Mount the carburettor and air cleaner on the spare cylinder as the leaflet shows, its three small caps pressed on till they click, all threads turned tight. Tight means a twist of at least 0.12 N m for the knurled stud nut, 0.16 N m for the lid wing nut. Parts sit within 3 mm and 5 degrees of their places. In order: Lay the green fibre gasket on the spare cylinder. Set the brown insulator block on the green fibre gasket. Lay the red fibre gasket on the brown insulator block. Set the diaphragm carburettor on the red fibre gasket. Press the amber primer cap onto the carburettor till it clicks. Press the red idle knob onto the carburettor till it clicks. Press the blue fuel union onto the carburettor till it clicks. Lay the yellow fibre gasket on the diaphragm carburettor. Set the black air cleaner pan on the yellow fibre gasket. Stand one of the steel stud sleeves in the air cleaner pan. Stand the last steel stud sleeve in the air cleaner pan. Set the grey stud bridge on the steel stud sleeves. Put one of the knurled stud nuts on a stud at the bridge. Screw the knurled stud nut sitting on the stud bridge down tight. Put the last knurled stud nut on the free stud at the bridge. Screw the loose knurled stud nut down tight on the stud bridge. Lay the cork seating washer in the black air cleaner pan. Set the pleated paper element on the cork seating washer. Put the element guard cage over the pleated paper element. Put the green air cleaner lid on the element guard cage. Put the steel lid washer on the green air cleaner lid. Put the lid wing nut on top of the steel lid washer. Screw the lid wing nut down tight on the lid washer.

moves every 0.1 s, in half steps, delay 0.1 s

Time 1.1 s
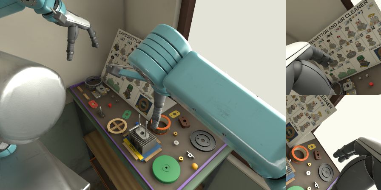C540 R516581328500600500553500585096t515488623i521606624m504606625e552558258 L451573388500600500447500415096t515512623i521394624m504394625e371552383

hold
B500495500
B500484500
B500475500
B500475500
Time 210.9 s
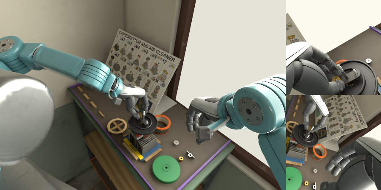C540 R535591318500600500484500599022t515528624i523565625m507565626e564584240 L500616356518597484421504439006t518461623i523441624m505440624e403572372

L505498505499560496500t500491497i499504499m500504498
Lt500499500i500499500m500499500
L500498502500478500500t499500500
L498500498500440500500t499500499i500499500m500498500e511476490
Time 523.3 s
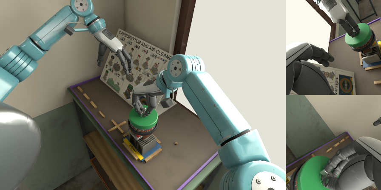C540 R504608353501600500422501563005t514537624i525557625m506557626e548580278 L475591392500600500406500535096t515512623i524394624m506394625e401579373

R500500500500506500500m499486493
hold
hold
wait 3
R500500500500544500500
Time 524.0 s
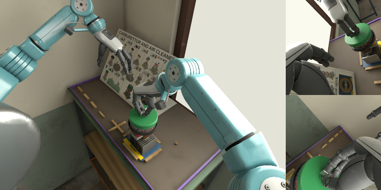C540 R504608353500600500427500568005t514537624i525557625m506557626e549578275 L475591392500600501406500535096t515512623i524394624m506394625e401579373

R500500500500588500500
R500498500500602500500t505520492i497491497m499488494e493438469
R500498500500596500500t506523490i497489496m499486493
R500498502502564502500t506521491i497490496m499487493
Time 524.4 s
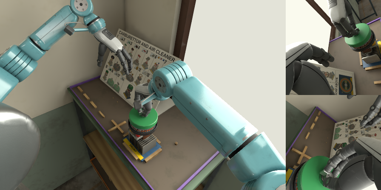C540 R504608352501600500468500595005t514537624i524557625m506557626e550570269 L475591392500600501406500535096t515512623i524394624m506394625e401579373

R500498502502526502500t505516494i498492497m499490495
Rt505518493m499489495
Rt506521492i498491496m499488494
Rt506523491i498490496m499487494
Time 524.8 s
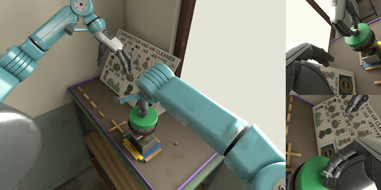C540 R503608353500600501496499600006t514536624i524557625m506557625e548566269 L475591392500600501406500535096t515512623i524394624m506394625e401579373

Rt506524490i498489496m499487493
hold
Ri497490496
R502500500498524500500
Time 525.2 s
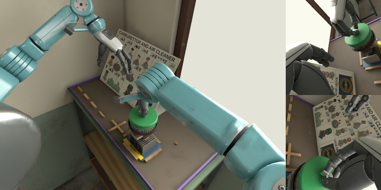C540 R503608353500600501496499600005t514536624i524556625m505556625e548566269 L475591392500600501406500535096t515512623i524394624m506394625e401579373

R500500500498566500500
R500500502498596500500
R502498502500606500500e433446547
R502498500502584500500
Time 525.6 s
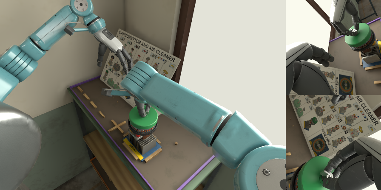C540 R503608353500600499536501593005t514536624i523556625m504556625e542560273 L475591392500600501406500535096t515512623i524394624m506394625e401579373

R502498500502542498500
Rt508525490
hold
hold
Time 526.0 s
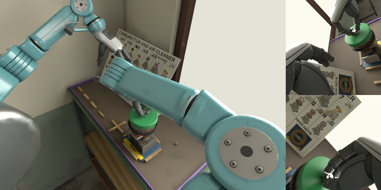C540 R503608353500600500568499573005t513536624i523556625m505557625e534555279 L475591392500600501406500535096t515512623i524394624m506394625e401579373

hold
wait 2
R502500502500544502500t510525489
R502500502500588502500e433482551
R500500502498604500500
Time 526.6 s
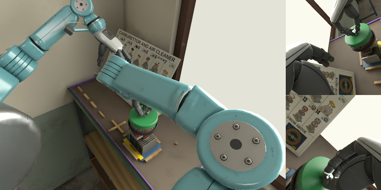C540 R503608353500600500582500557006t513536624i523556624m505557625e531554281 L475591392500600501406500535096t515512623i524394624m506394625e401579373

R502500502500598500500
R502498500500562500500
R500498500500524498500
Rt513526489i499493497m501484492
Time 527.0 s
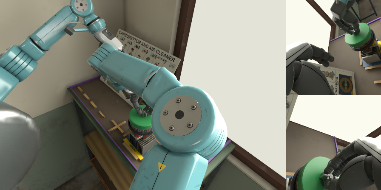C540 R503608354500600500600500505006t511535624i523555624m505559626e518553291 L475591393500600500406500535096t515512623i524394624m506394625e401579373

hold
hold
hold
R500500502
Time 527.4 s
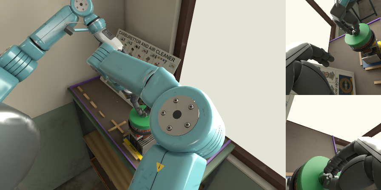C540 R503608353501600500600499504006t512535624i524556624m509558625e517554292 L475591392500600501406500535096t515512623i524394624m506394625e401579373

Rt508516495i498494498m497490496
Rt501503500i500499500m499498500
Rt500499500i500501500m500501500
Rt500499500i500502500m501501500
Rt501499499m501502499
Rt501498500i500503500m501503500
Rt503493500i500508500m500508499
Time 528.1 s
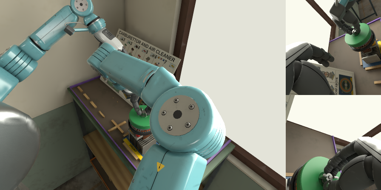C540 R503608353501600500600499504011t510533624i524558625m509560626e517554292 L475591392500600501406500535096t515512623i524394624m506394625e401579373

Rt504491500i500509501m498509500
Rt503494500m498506500
Rt502498500m497502500
Ri500502500
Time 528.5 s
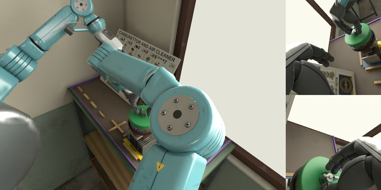C540 R503608353500600500600500504027t514525624i524566625m508569625e517554292 L475591392500600501406500535096t515512623i524394624m506394625e401579373

hold
hold
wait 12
R500480500
R502464500500492500500
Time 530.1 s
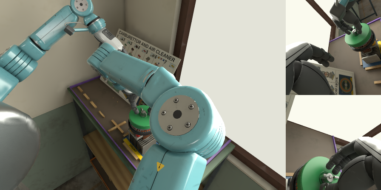C540 R503608353500600500600500504028t515525624i524568625m506568625e517554292 L475591392500600501406500535096t515512623i524394624m506394625e401579373

R502472500500454502500e525480466
R502490500500414500500
R502498498500396500500
R500498500500392500500
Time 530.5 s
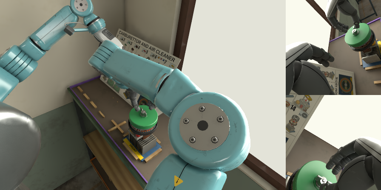C540 R503603353500600500589500545028t515525624i524568625m506568625e523551285 L475591392500600500406500535096t515512623i524394624m506394625e401579373

R500500500500392500500e580532441
R500502500500392502500
R500500498498392502500
R502500500498394502500e552558471
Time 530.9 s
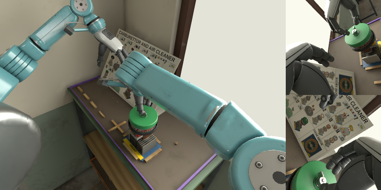C540 R503603353501600500528500596028t515525624i524568625m506568625e540558273 L475591392500600501406500535096t515512623i524394624m506394625e401579373

R502500502500394502500
R500500502500396502500
R502502502500396502500
R500502502500394500500
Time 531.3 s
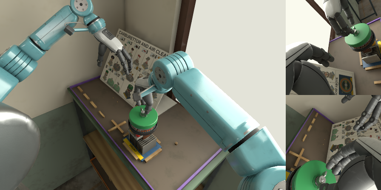C540 R504603353500600500452500588028t515525624i524568625m506568625e549570271 L475591392500600501406500535096t515512623i524394624m506394625e401579373

R500502500500392500500e474538563
R500502500500390500500
R500502500500390500500
R498502500500394498500e418496586
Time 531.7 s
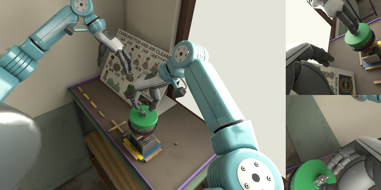C540 R504603353500600501404499526028t515525624i524568625m506568625e544579283 L475591392500600501406500535096t515512623i524394624m506394625e401579373

R498504500500406498500
R500508498498422498500e416480558
R500520498497450496500e446484531
R502528500499480496500t500501500i500499500m500499500e485500508
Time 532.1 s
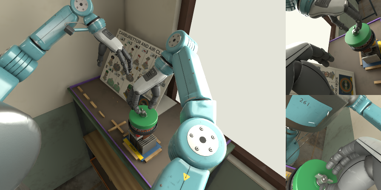C540 R503605353498600500407498463028t515525624i524568625m506568625e527578299 L475591392500600501406500535096t515512623i524394624m506394625e401579373

R502522500t500505500i500495500m500495500e504506497
R502510500
Ri500495500m500495500
Rt500504500i500495500m500495500
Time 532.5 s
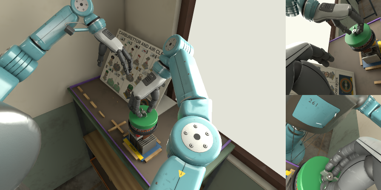C540 R504608353499600500409499459020t515529624i524564625m506564625e525578300 L475591392500600501406500535096t515512623i524394624m506394625e401579373

Ri500495500m500495500
Rt500503500i500495500m500495500
Rt500504500i500494500m500495500
Rt500504500i500494500m500500499
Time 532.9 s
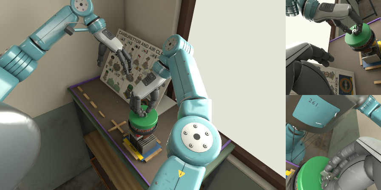C540 R504608353500600500409500459011t515533624i524559626m506559626e525578300 L475591392500600501406500535096t515512623i524394624m506394625e401579373

Rt500504500i500499499m500501499
Rt501505498i499496498m500495498
Rt501513495i498492497m499490497
R500500500500502500500t502516494i497489497m499488496
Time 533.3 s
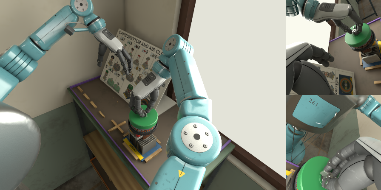C540 R504608353500600500409500459008t515535624i525557625m507559625e525578300 L475591392500600501406500535096t515512623i524394624m506394625e401579373

R500500500500534500500t502516494i497490496
R502500502502582500500t502517494
R502500502502610500500t503519493i498490496m500489495e599498409
R500500502500616502500t506521491i498490496m499486493
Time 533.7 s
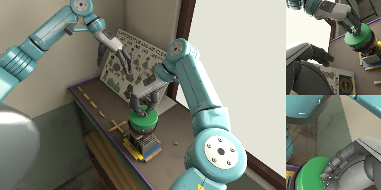C540 R504608353501600500400501497006t512536624i523554625m506559626e534579293 L475591392500600501406500535096t515512623i524394624m506394625e401579373

R500502502500584502500t507524490m499483492
R501502504503538504500i499495498
Rm498482491
R503500506t508524490
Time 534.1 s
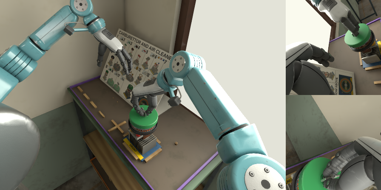C540 R503608352500600500410500543004t512536623i523550624m509560626e546578279 L475591392500600501406500535096t515512623i524394624m506394625e401579373

R503500506500502500500
hold
Ri499497499
R501502504500506498500
R501502504500540498500e512480472
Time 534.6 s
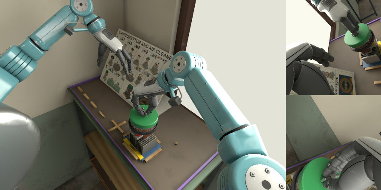C540 R503608352499600500410499543004t512536623i523550624m508561626e546578279 L475591392500600501406500535096t515512623i524394624m506394625e401579373

R500500502500576500500
R500500502500562500500t509524490m498481490
R502500502502528500500
hold
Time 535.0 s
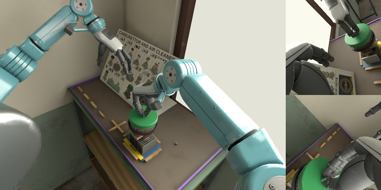C540 R503608352500600500432500573004t513536623i524550624m511560626e549573272 L475591392500600501406500535096t515512623i524394624m506394625e401579373

R502500502500502500500i498497499m494479490
hold
hold
Rt513524490i500499499m498482491
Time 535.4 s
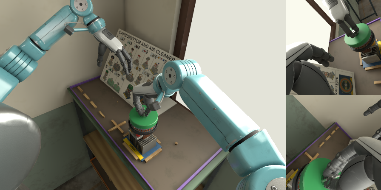C540 R503608352500600500432500574003t510536623i522549624m506561627e549573272 L475591392500600501406500535096t515512623i524394624m506394625e401579373

hold
R505502503500516500500
R503502504500552500500t514523491i499495498e497464478
R501500504500576498500
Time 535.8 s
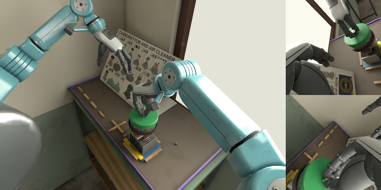C540 R503608352499600500439500579003t512537623i523549623m504561626e549573271 L475591392500600501406500535096t515512623i524394624m506394625e401579373

R501500504500554500500
R505500503502522500500
hold
hold
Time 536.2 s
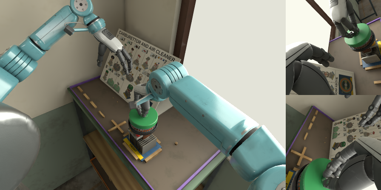C540 R502608352500600500464499593002t513537624i522547623m504561626e548565268 L475591392500600501406500535096t515512623i524394624m506394625e401579373

hold
hold
R507500503500510500500
R505500503498544498500
R505500503498576498500e465440499
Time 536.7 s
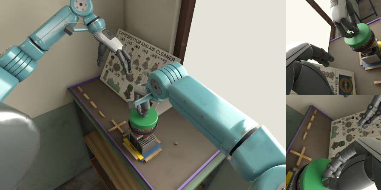C540 R502608352499600500470500595002t513536624i522547623m504561626e548565267 L475591392500600501406500535096t515512623i524394624m506394625e401579373

R505500503502562500500
R509500503502530500500t515524490
hold
hold
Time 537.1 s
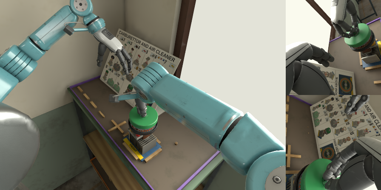C540 R502608353499600501501499600002t509536624i522544621m505562627e543557267 L475591392500600501406500535096t515512623i524394624m506394625e401579373

hold
Rt518524489
hold
Rt512516494m500487494
Rt503504500m500497499
Rt500499500i500501500m500501500
Rt500499500i500502500m499501500
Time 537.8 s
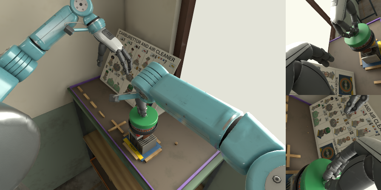C540 R502608353499600501502499600003t509535624i522544621m506563627e543557268 L475591392500600501406500535096t515512623i524394624m506394625e401579373

Rt501498500i500503500m499502500
Rt501498500i501503501m499503500
R506502499500502498500t503494500i502512502m499506499
Rt505487500i503521503m500511498
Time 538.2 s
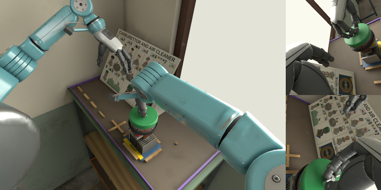C540 R502608353499600500503500600009t509532624i522546621m505566627e543557268 L475591392500600501406500535096t515512623i524394624m506394625e401579373

Rt505486501i502526503m500515498
Rt504490501i500526502m501513498
R500500500i499512501m501503499
Rt501499500i500503501m501496500
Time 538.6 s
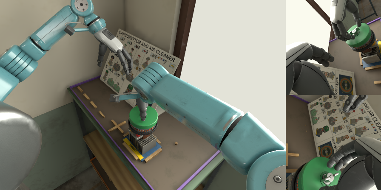C540 R503608353500600500504500600044t514519624i524576625m506581625e543557267 L475591392500600501406500535096t515512623i524394624m506394625e401579373

Rm500494501
Ri500498500m500496501
R500500500
hold
hold
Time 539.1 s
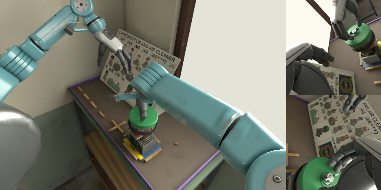C540 R503608353500600500504500600041t515518624i524575625m506575625e543557268 L475591392500600501406500535096t515512623i524394624m506394625e401579373

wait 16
R500500500500464500500
R502500500500428500500
R506502501500416500500
R506500501500414500500e516556524
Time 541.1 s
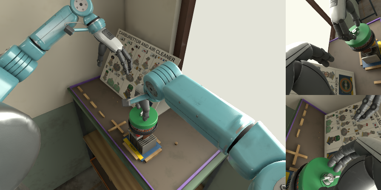C540 R503608353500600500470500596041t515518624i524575625m506575625e547562267 L475591392500600501406500535096t515512623i524394624m506394625e401579373

R502500502500414500500
R502500502500420500500t501502500i500498500m500497500
R502500502500448500500t501505500i500496500m500495500
Rm500495500
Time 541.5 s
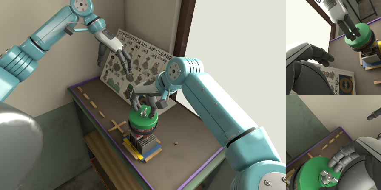C540 R504608353500600500422500563040t515519624i524574625m506574625e549574274 L475591392500600501406500535096t515512623i524394624m506394625e401579373

Rt500504500i500496500m500495500
Rt500504500i500496500m500495500
Rt500504500i500496500m500495500
Rt500504500i500496500m500495500
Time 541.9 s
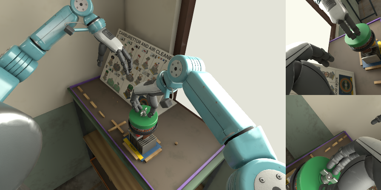C540 R504608353500600500420500560029t515524624i524569625m506567625e548575276 L475591392500600501406500535096t515512623i524394624m506394625e401579373

Rt500504500i500496500m500495500
Rt500504500i500496500m500495500
Rt500504500i500496500m500495500
Rt500504500i500496500m500495500
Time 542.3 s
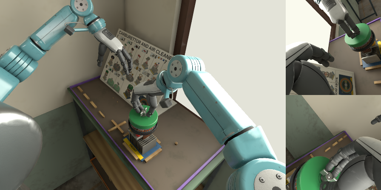C540 R504608353500600500420500560019t516529624i524564625m506561626e548575276 L475591392500600501406500535096t515512623i524394624m506394625e401579373

Rt500504500i500496500m500495500
Rt499505500i500496500m500495500
Rt499505500i500496500m500499499
Rt500505500i500496500m500500499
